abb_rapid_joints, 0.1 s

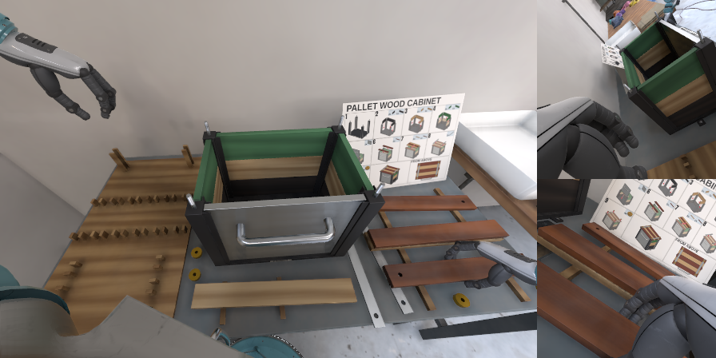R joints 56 71 -71 85 111 -34 -29, 499 -385 16, -10 22 -97, 91 42 0, 51, tips 15 13 125, 24 79 125, 6 79 125. L joints 131 93 -93 90 117 -92 -46, 400 497 341, 0 0 -100, -64 77 0, 22, tips 15 -28 124, 24 -65 125, 6 -65 125. Torso joints 236. Base. Head 20 49. Camera 171 27 559, 62 23 -75, 35 -94 0
T_ROB_R: MoveAbsJ [56.1,71.3,-71.2,84.8,111.0,-33.9,-29.1], vmax, fine, tool0;
T_ROB_R: g_MoveTo 50.6;
T_ROB_R: Set_thumb [15.5,13.1,124.6];
T_ROB_R: Set_index [23.6,78.6,125.3];
T_ROB_R: Set_middle [6.3,78.7,125.3];
T_ROB_L: MoveAbsJ [131.3,93.3,-93.3,90.2,117.2,-92.5,-45.9], vmax, fine, tool0;
T_ROB_L: g_MoveTo 22.3;
T_ROB_L: Set_thumb [15.4,-27.9,124.2];
T_ROB_L: Set_index [23.9,-65.3,125.4];
T_ROB_L: Set_middle [6.1,-65.3,125.0];
Set_torso [235.6];
Set_base [0.0,0.0,0.0];
Set_head [20.2,48.7];

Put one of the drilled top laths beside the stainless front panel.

T_ROB_R: g_MoveTo 33.3;
T_ROB_R: Set_thumb [15.5,25.7,123.7];
T_ROB_R: Set_index [22.8,72.7,125.4];
T_ROB_R: Set_middle [6.3,73.6,124.5];
T_ROB_L: g_MoveTo 22.8;
T_ROB_L: Set_thumb [15.8,-27.3,124.4];
T_ROB_L: Set_index [23.9,-65.2,125.4];
T_ROB_L: Set_middle [6.1,-65.5,124.8];
Set_head [20.1,48.7];
